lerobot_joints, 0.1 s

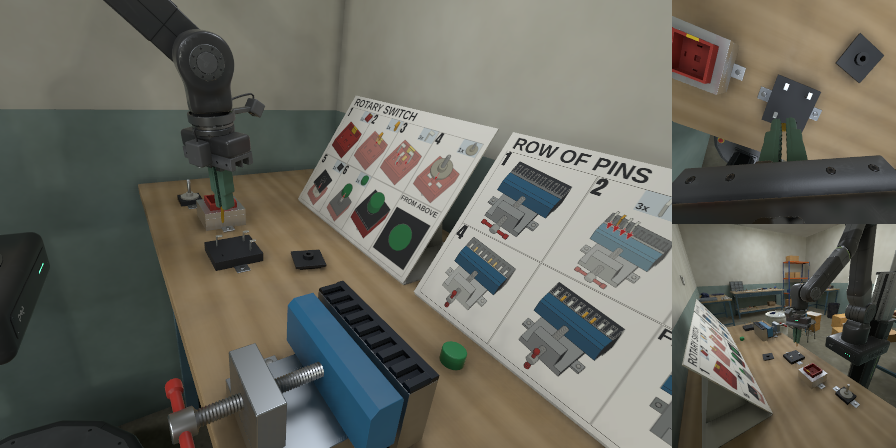R joints -4 27 104 4 43 -31, 470 -28 108, 10 6 -99, 52 -85 0, 5. Torso joints 484. Camera 372 -630 351, 43 80 -42, 90 -44 8
{"j1.pos": -3.7, "j2.pos": 27.1, "j3.pos": 104.3, "j4.pos": 4.2, "j5.pos": 42.9, "j6.pos": -30.9, "grip.pos": 5, "t1.pos": 483.8}

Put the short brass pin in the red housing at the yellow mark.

{"j1.pos": -5.4, "j2.pos": 27.7, "j3.pos": 102.8, "j4.pos": 6.9, "j5.pos": 44.9, "j6.pos": -50.9, "grip.pos": 0, "t1.pos": 483.9}
